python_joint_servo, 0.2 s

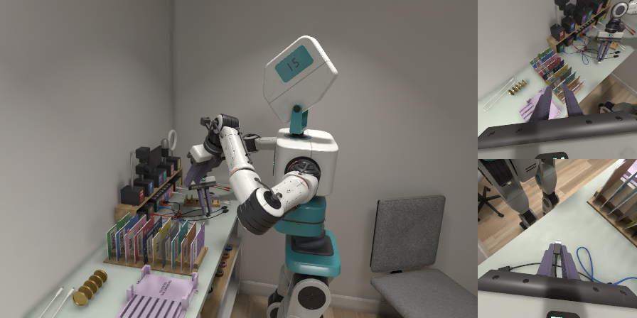R joints 73 45 -88 79 109 -81 -99, 446 -196 58, -30 38 -88, 78 62 0, 18. L joints 96 72 -58 130 101 -85 27, 408 212 370, 47 -33 -82, -57 -82 0, 30. Torso joints 394. Base. Camera 128 1218 767, 12 -95 -29, -99 -14 5
right.servo_j([1.275, 0.785, -1.537, 1.385, 1.906, -1.418, -1.723])
right.gripper.move(0.018)
left.servo_j([1.676, 1.256, -1.017, 2.274, 1.757, -1.490, 0.474])
left.gripper.move(0.030)
torso.move(0.394)
base.move(0.000, 0.000, 0.000)

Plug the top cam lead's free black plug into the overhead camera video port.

right.servo_j([1.299, 0.808, -1.557, 1.488, 1.857, -1.320, -1.509])
right.gripper.move(0.000)
left.servo_j([1.678, 1.255, -1.017, 2.273, 1.758, -1.492, 0.475])
